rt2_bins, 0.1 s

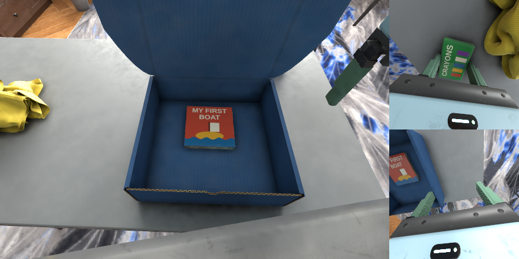R 369 -306 194, 0 0 -100, -18 -98 0, 100. L 437 459 12, 0 0 -100, 74 -68 0, 61. Base. Head -9 57. Camera 214 -11 410, 53 -8 -84, -15 -99 0

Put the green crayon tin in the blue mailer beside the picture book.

0 128 128 128 128 128 128 23 128 128 128 127 128 128 127 128 128 128 128 128
